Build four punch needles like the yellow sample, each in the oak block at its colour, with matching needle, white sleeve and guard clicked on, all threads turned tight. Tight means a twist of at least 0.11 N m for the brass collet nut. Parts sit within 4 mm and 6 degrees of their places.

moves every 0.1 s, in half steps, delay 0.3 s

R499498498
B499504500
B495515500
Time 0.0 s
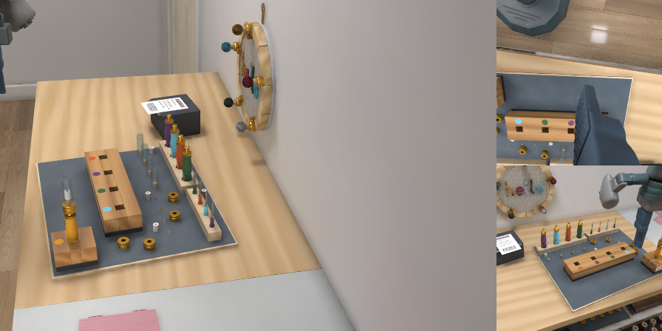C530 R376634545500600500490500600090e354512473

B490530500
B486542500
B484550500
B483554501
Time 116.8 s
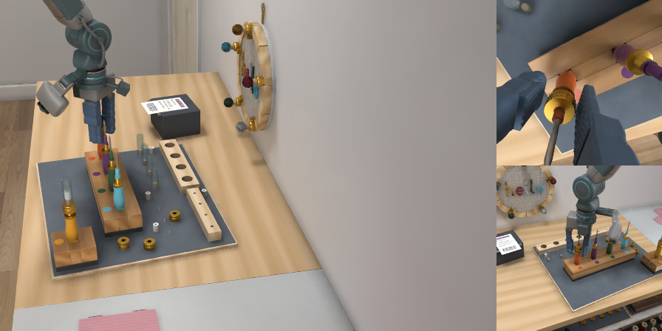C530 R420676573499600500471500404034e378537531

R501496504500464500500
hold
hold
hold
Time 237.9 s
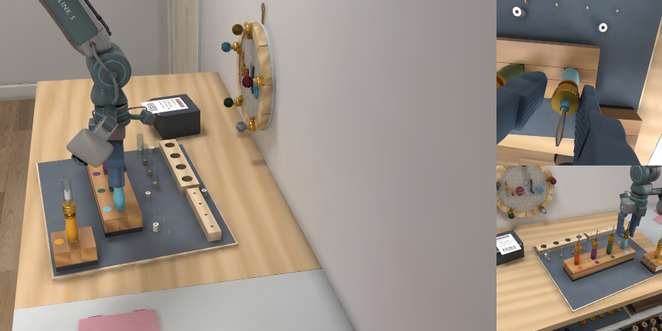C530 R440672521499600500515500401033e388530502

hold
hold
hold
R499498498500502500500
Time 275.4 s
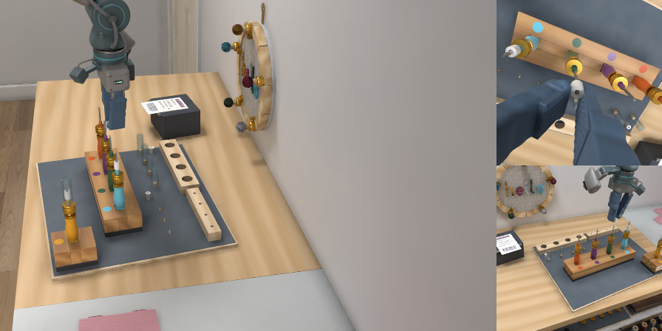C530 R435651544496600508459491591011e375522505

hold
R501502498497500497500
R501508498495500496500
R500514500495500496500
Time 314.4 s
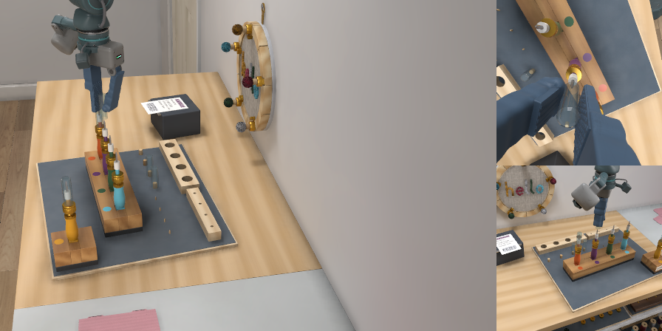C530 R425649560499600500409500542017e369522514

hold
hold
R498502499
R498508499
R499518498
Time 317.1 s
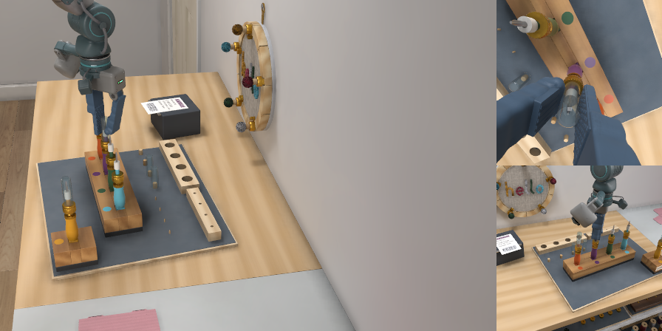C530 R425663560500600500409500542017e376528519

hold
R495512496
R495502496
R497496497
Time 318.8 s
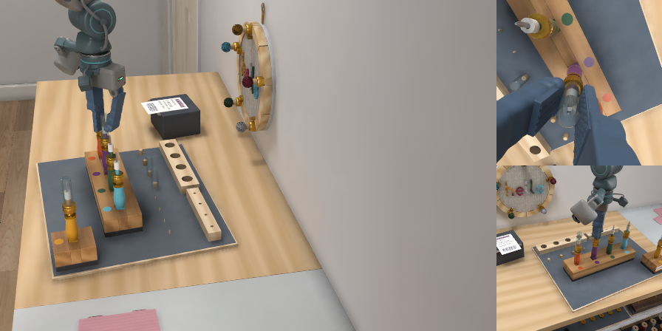C530 R425662560499600500409500542017e375528518

hold
R499496498
hold
R499498498500500500512
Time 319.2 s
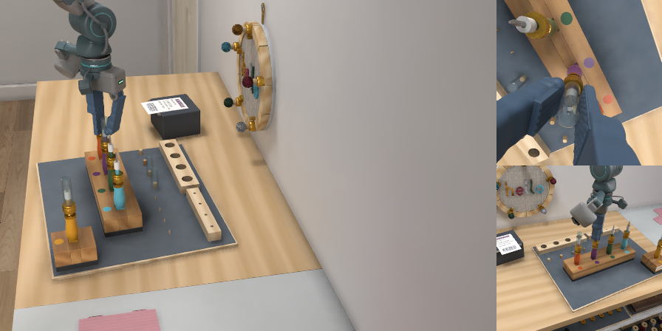C530 R425663560500600500409500542017e375528519

hold
hold
hold
R499496498
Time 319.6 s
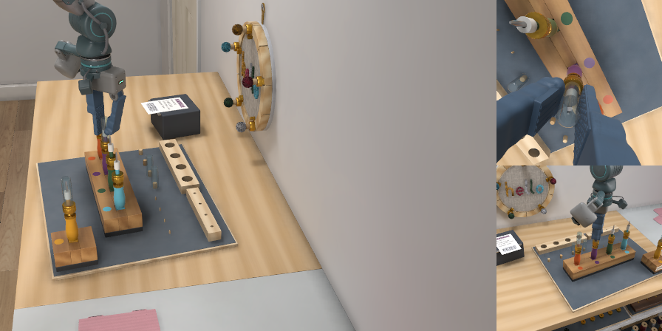C530 R425663560500600500409500542017e375528519

R496490499
R496478499
R494462498
R496448499
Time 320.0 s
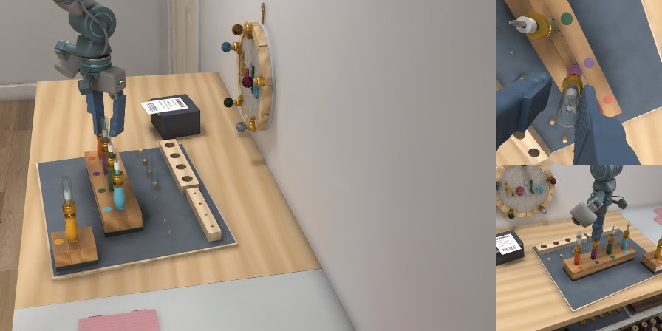C530 R425663560500600500409500542029e375528519

R498442499
R504444499
R520454502500502500500
R538470505500506500500
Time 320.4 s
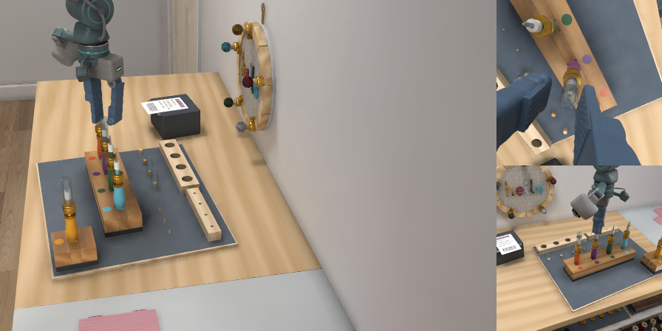C530 R425653560500600500409500542029e370524515

R558486509500514500500
R570502510500520500500
R570520510500524500500
R562536510500526500500
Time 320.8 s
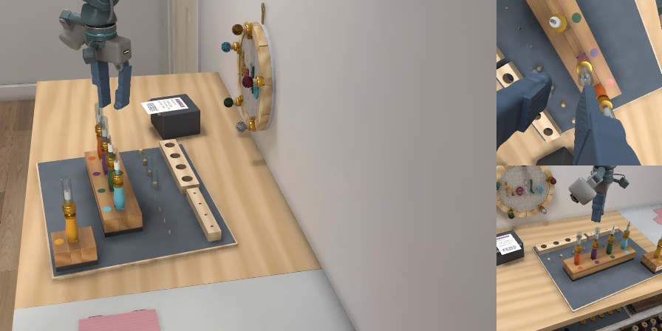C530 R433646562500600500411500546029e372524515

R548556506501528498500
R538574505501532498500
R526582503501532498500
R516582501502528499500
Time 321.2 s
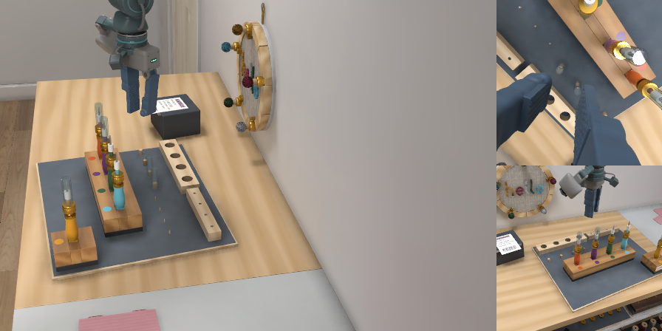C530 R447654564499600499422499563029e384534519

R509572498502520499500
R505560497501514498500
R501548498501508498500
R498538499501504498500
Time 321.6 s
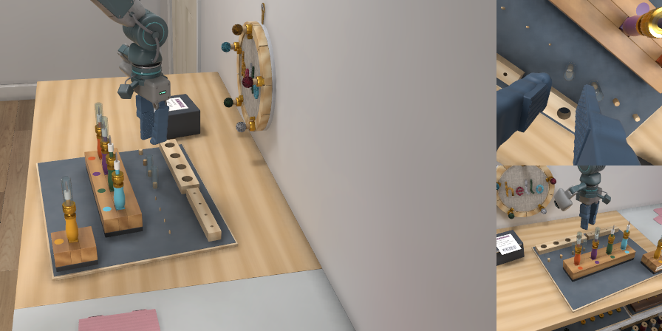C530 R451670565499600500436499577029e391542523

R498524499
R499514498
R499504498
hold
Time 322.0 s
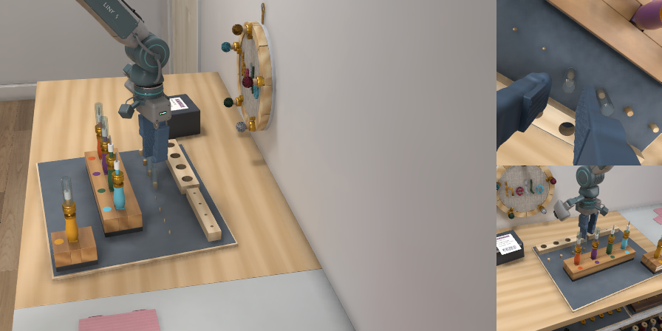C530 R452681565499600500440500580029e395549526

hold
R499502498
R499510498
R499520498
R498528499
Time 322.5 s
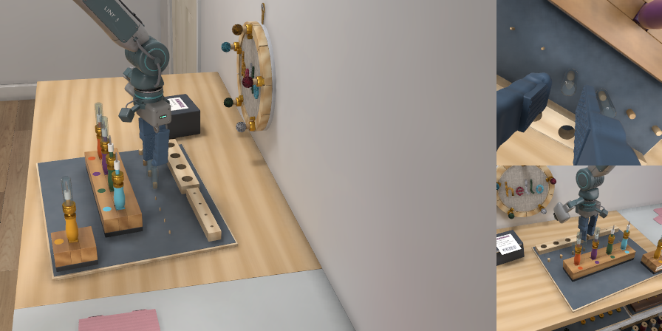C530 R452682565500600500440500580029e396550527

R498534499
R497536497
R499532496
R499524496
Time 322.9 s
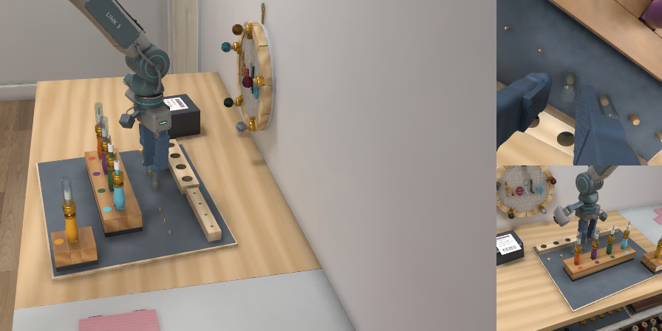C530 R452688565499600500440500580029e398554528

R501516496
R501508496
hold
hold
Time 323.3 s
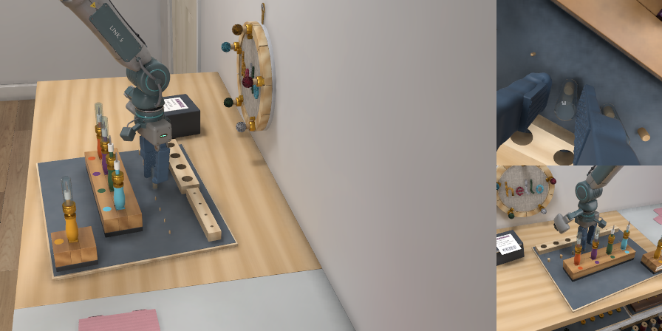C530 R452695564499600500440500580029e400558529

hold
R499498498500500500472
hold
hold
hold
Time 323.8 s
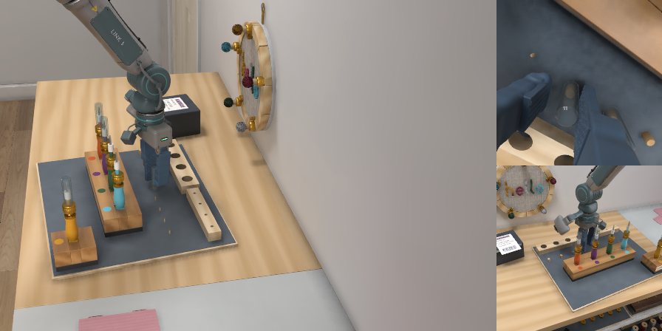C530 R452696564500600500440500580029e400558529

hold
hold
R498492499
R498484499
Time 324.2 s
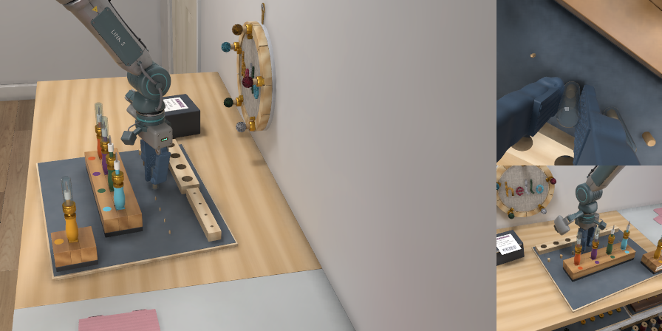C530 R452696564499600500440500580017e400559529

R497468497
R497450497
R497430497
R494416492
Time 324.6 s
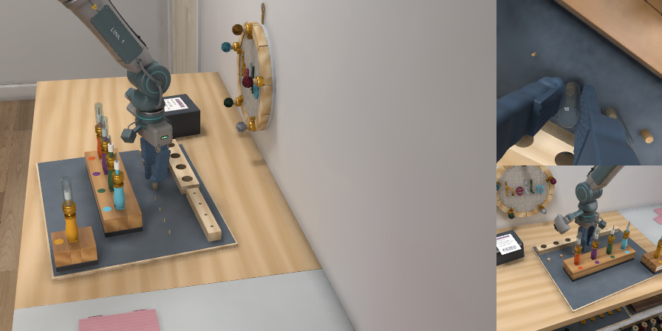C530 R452693564500600500440500580017e399556529

R487406486
R481402480
R473406471
R465412463
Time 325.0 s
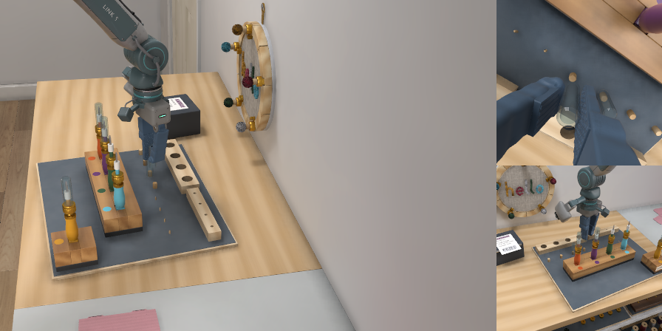C530 R451676563500600500440500580017e393545524

R457422454
R454434449
R454448449
R459460455
